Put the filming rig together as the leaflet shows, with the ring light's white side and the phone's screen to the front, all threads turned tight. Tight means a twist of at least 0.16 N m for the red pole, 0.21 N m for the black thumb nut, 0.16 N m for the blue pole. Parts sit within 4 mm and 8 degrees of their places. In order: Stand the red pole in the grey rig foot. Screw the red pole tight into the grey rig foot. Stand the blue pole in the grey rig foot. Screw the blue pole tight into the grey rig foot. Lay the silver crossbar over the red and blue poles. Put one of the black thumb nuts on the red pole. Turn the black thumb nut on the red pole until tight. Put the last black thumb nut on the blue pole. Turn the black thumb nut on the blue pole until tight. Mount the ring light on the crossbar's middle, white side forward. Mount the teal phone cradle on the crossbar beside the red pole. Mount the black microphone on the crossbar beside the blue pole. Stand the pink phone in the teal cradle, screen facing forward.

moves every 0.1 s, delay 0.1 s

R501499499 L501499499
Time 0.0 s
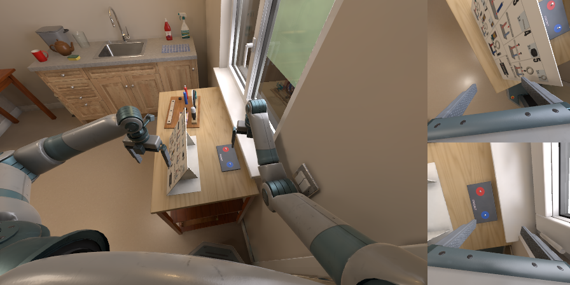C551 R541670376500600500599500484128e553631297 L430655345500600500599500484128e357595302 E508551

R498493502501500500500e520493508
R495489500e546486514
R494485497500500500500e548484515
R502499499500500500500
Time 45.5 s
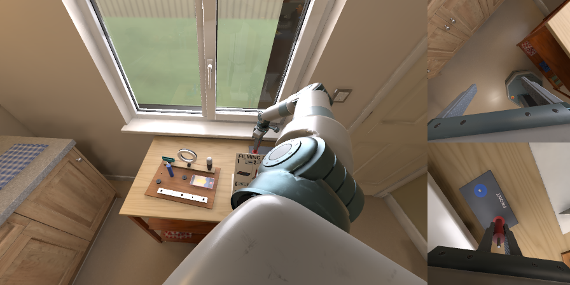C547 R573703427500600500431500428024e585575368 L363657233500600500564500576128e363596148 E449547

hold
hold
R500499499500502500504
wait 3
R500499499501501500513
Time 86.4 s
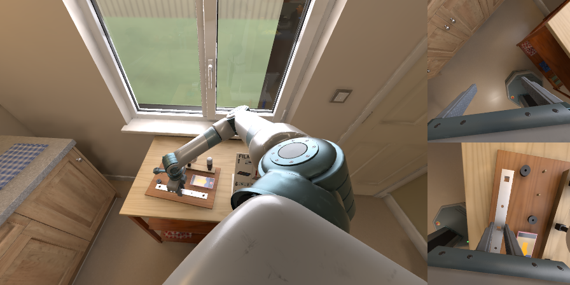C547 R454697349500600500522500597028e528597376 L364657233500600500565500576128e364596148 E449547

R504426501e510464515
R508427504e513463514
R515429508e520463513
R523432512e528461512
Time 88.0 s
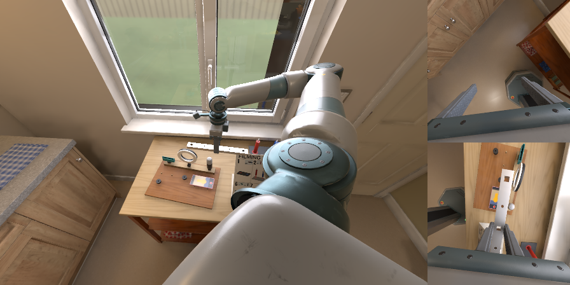C547 R507643376500600499517501599028e590556368 L363657233500600500564500576128e363596148 E449547

R564498533501498500500
R564499533e540482469
R564501533500498499500e534486471
R564503533
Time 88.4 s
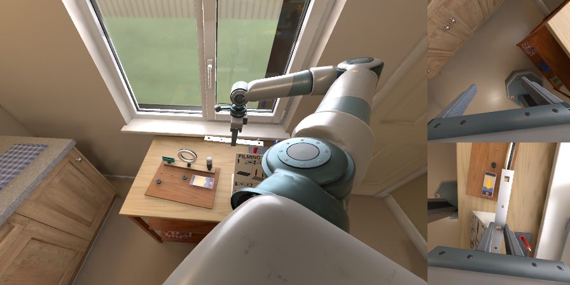C547 R528643387500600500515500599028e604550357 L363657233500600500564500576128e363596148 E449547

R564505533501498499500
R564507533501498500500
R563508533
R564509532501499500500
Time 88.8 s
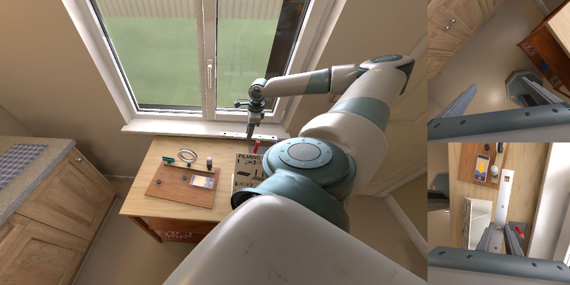C547 R549646398499600499513501599028e611546349 L363657233500600500564500576128e363596148 E449547

R563510532501499499500e509498490
R563511532501498499500
R561515532
R559522530501498499500
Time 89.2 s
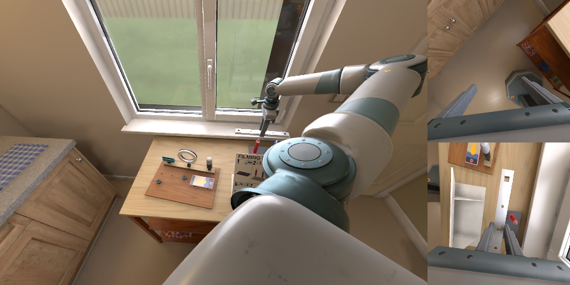C547 R570651409499600500511500599028e614545346 L363657233500600500564500576128e363596148 E449547

R552534526
R542544521
R529550514501499499500
R516548508
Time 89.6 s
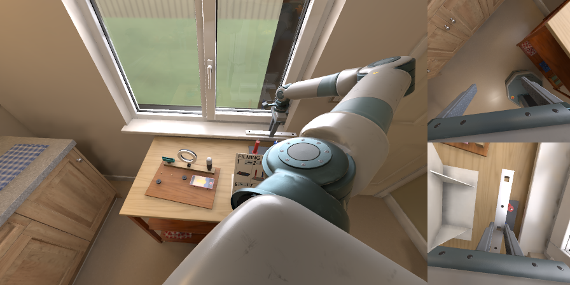C547 R585665416500600500510500600028e610548350 L363657233500600500564500576128e363596148 E449547

R507535502
R502519499
R501506498500500500500
hold
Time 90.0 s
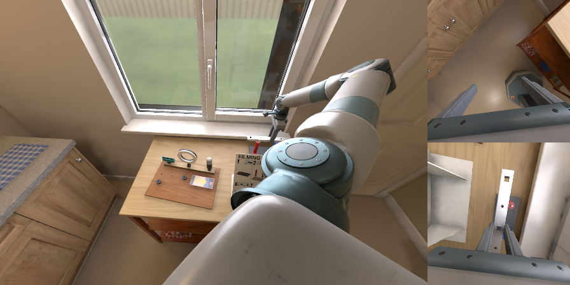C547 R587674417500600500509500600028e606551354 L363657233500600500565500576128e363596148 E449547

hold
hold
hold
hold
hold
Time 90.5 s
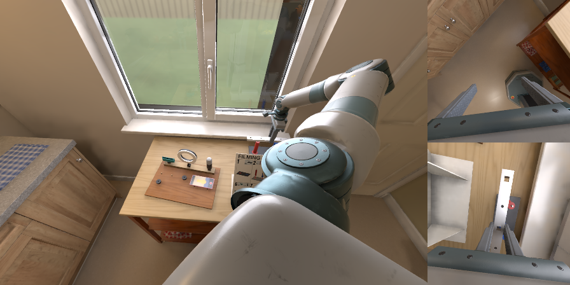C547 R587674417500600500509500600028e606552355 L363657233500600500564500576128e363596148 E449547

R499496497
hold
hold
hold
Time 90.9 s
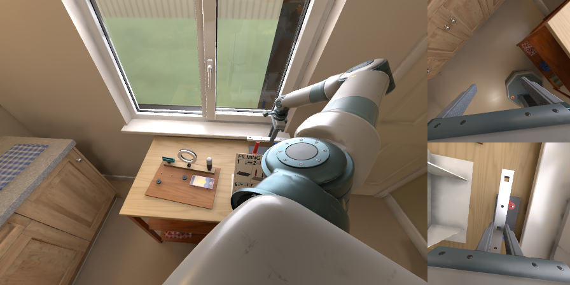C547 R587674417500600500509500600028e606551355 L363657233500600500564500576128e363596148 E449547

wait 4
R500500507
R501503516
R501506521
R501507520
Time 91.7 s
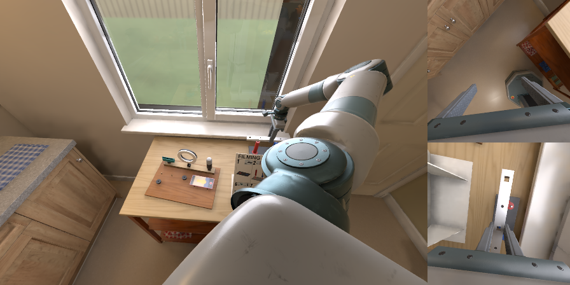C547 R587675420500600500509500600028e603553358 L363657233500600500564500576128e363596148 E449547

R501507515
R501506510
R501506505
R501508501
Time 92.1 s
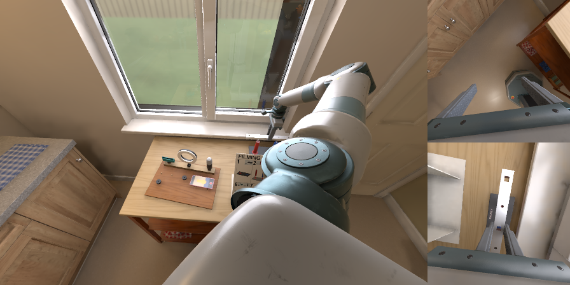C547 R588678425500600500509500600028e599556361 L363657233500600500565500576128e363596148 E449547

R500510499
R501511499
R500511499
R500511499
